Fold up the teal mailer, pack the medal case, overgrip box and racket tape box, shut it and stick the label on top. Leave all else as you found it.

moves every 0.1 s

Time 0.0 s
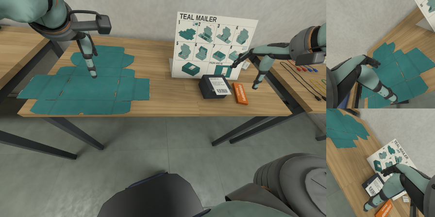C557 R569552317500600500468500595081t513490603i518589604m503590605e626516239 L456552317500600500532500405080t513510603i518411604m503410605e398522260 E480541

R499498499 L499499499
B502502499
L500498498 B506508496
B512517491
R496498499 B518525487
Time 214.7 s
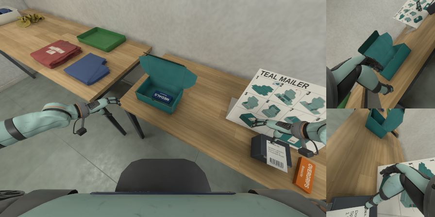C558 R615621289509599494453509588079t512493604i518585605m504585605e623579200 L441612319529591528435540436051t513493605i518429606m504429605e365558242 E500552

R540501467500494501500e491496476
R540501466500494501500e492496481
R539502467499494501500e493498485
R539502467499494501500
R539502467499495501500
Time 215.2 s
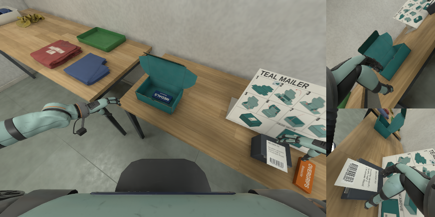C558 R637622271507600496443507582079t512493604i518585605m504585605e619577190 L441612319529592528435540436051t513493605i518429606m504429605e365558242 E500552

R540502467500495501500
R540502468500494501500
R538504468499494501500
R534511471499494502500
R529520476500493502500
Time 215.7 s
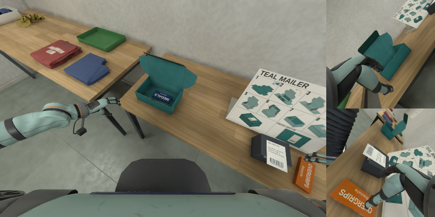C558 R658624254503600498434504575079t512493604i518585605m504585605e621574191 L441612319529591528435540436051t513493605i518429606m504429605e365558242 E500552

R517531485501494503500
R505537494501495503500
R500524498
R498508500
R498500500
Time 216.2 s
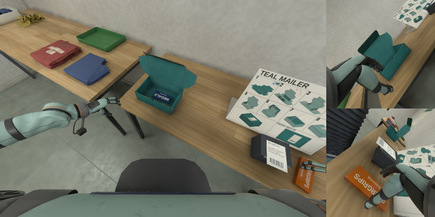C558 R663637250500600500429500570079t512493604i518585605m504585605e622581198 L441612319529592528435540436051t513493605i518429606m504429605e365558242 E500552

hold
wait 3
R499499500
hold
hold
hold
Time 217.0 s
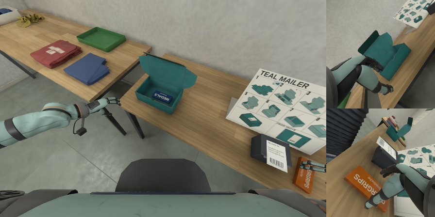C558 R663637250500600500429500570079t512493604i518585605m504585605e622581198 L441612319529592528435540436051t513493605i518429606m504429605e365558242 E500552

R500508501500498500500
R501517501
R501518501500498500500
R500515500500499500500
R500509500
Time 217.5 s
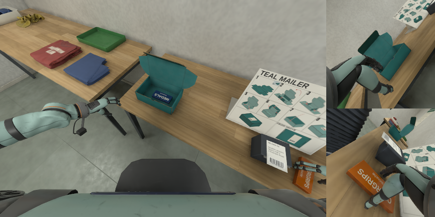C558 R663645251499600500427500568079t512493604i518585605m504585605e622585203 L441612319529592528435540436051t513493605i518429606m504429605e365558242 E500552

R500505499
hold
hold
hold
Rt500506500i499494500m500494500
Rt500511500i499488500m500489500
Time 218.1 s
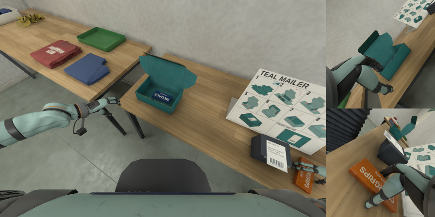C558 R663647251500600500427500568077t513495605i518584606m504584605e621585204 L441612319529592528435540436051t513493605i518429606m504429605e365558242 E500552

Rt500511500i500488500m500488500
Rt500510500i500489500m500488500
Rt500504500i500496500m500495500
Rt500504500i500496500m500496500
Rt500507500m500499500
Rt501520498i500488499m500494499
Rt502532494i499480497m500490498
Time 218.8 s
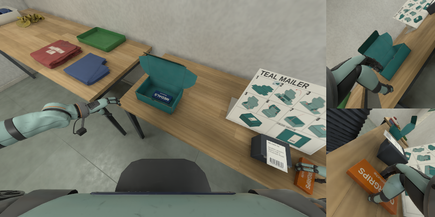C558 R663647251500600500427500568051t513507605i518570606m504571605e621585204 L441612319529592528435540436051t513493605i518429606m504429605e365558242 E500552

Rt503533492i499478496m500488497
R499486500500502500500m500487498
R499464500500505500500t502527494i500481497m500489498
R499449500500508500500t501522496i500484498m500491499
R497445501501509500500t500517498i500488499m500493499
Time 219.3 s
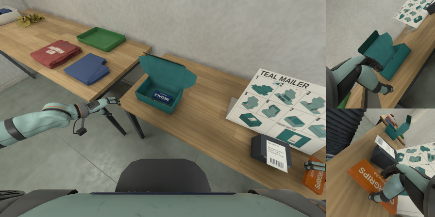C558 R663634251500600500432500573048t513509605i518570605m503570605e622579197 L441612319529592528435540436051t513493605i518429606m504429605e365558242 E500552

R488453509501509500500t500512499i500491499m500495499
R474468520500510501500t500509499i500493499
R474482521500508501500t500508500i500494500m500496500
R486491511t500510500
Rt501515499i500491500m500495500
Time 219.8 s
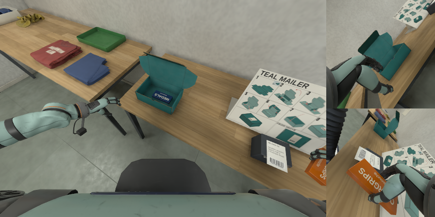C558 R654619258500600499443501582051t512507605i518570606m503570605e621572189 L441612319529592528435540436051t513493605i518429606m504429605e365558242 E500552

R500499500t501521497i500487498m500493498
Rt501525496i500484498m500491498
R490498508501502500500e497506499
R473498522500506500500t501523497i499486498m500492499e495509498
R461498531500508500500t501521497i499487498m500493499
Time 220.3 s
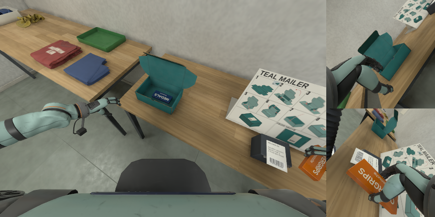C558 R649619263500600500446500584049t512508605i518569605m503570605e619575189 L441612319529592528435540436051t513493605i518429606m504429605e365558242 E500552

R458497534501508500500t501519498i499488499
R458497534501508501500t501518498i500489499
R458498534500508501500m500494499
R458498534501509500500t501517498i500489499
R458498534501509500500e506506516
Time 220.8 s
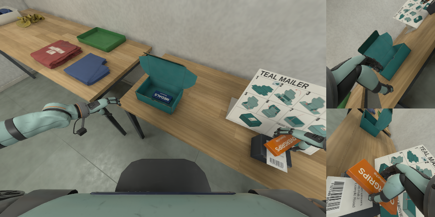C558 R626619282500600500461500592049t512508605i518569605m503570605e620577192 L441612319529592528435540436051t513493605i518429606m504429605e365559242 E500552

R458498534501508501500e508507522
R458497534501508501500i500490499e510506527
R458497534501508500500e510507532
R458498534501509500500e509508538
R458497534501509500500e507510544
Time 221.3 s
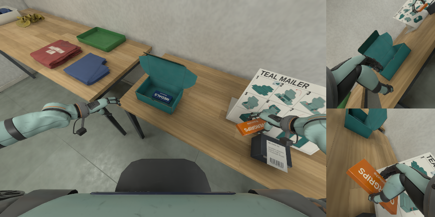C558 R604619301500600500476500597049t512508605i518569605m503570605e626580208 L441612319529592528435540436051t513493605i518429606m504429605e365558242 E500552

R458497534501508501500e503513549
R458497534501508501500e499516552
R457497533500509500500e493519555
R456497531500509500500e486521556
R455497528501508500500e480521554
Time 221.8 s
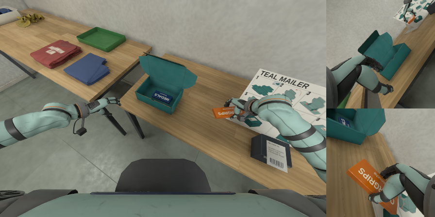C558 R580619320500600499492501600049t512508605i518569605m503570605e624589237 L441612319529592528435540436051t513493605i518429606m504429605e365558242 E500552

R453498525501508500500e474522552
R452497524501508501500e467521551
R452497523501508501500e462519548
R452497522500508500500e457516545
R452497522500509500500e454513542
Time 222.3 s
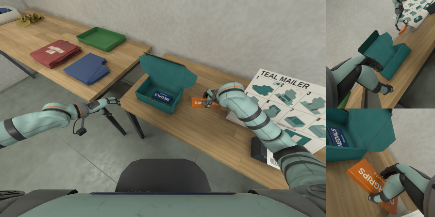C558 R554618334500600500508500600049t512508605i518569605m503570605e605600264 L441612318529592528435540436051t513493605i518429606m504429605e365558241 E500552

R451497521501508500500
R451498521501508500500
R452498522501508501500
R453498522501508501500
R453498521500508500500
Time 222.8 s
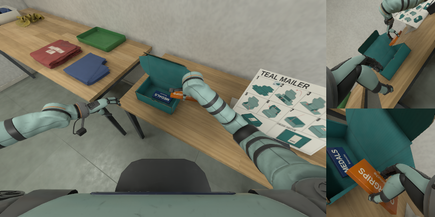C558 R527618346500600500524500597049t512508605i518569605m503570605e577602282 L441612318529592528435540436051t513493605i518429606m504429605e365558241 E500552

R452498522500509500500e451487524
R452498522501509501500e457477526
R455501522501508501500e461471524
R459505522501509501500e458471519
R470515520501509501500
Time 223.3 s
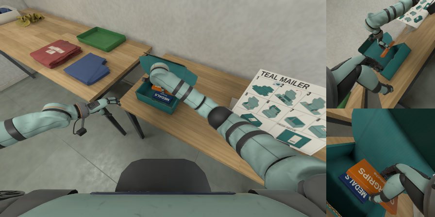C558 R501619359501600500541500591049t512508605i518569605m503570605e552590295 L441612318529592528435540436051t513493605i518429606m504429605e366558241 E500552

R487530516501508501500
R499535511501506502500
R503533504
R504527500
R503521499
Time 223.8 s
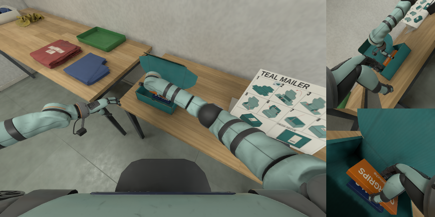C558 R497635364500600500549500587049t512508605i518569605m503570605e544588295 L441612318529592528435540436051t513493605i518429606m504429605e366558241 E500552

R502515499
R501510499
R501506499
R502501499500500500500
hold
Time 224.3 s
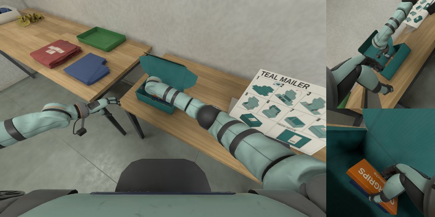C558 R498641365500600500548500587049t512508605i518569605m503570605e543589294 L441612318529592528435540436051t513493605i518429606m504429605e366558241 E500552

R501498499
hold
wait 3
R502498498
hold
R502498498t502517498i499489499m501494499
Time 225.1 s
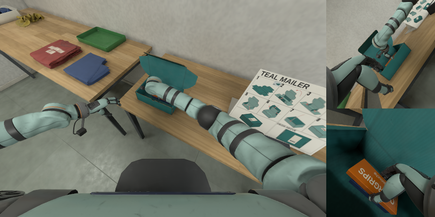C558 R498641364500600500548500587049t512508605i518569605m503570605e544590294 L441612318529591528435540436051t513493605i518429606m504429605e366558241 E500552

hold
hold
Rt501513499i500492499m500495499
Rt500504500i500497500m500498500
Rt500499500i500501500m500501500
Rt500499500i500501500m500502500
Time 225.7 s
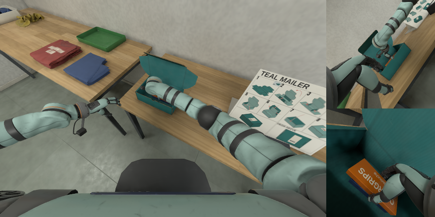C558 R498641364500600500548500587052t513505605i517570606m504571605e544590294 L441612318529591528435540436051t513493605i518429606m504429605e366558241 E500552

Rt500499500i500502500m500502500
Rt500498500i500502500m500503500
Rt500495500i500506500m500506500
Rt500494500i500507500m500506500
Rt500496500m500505500
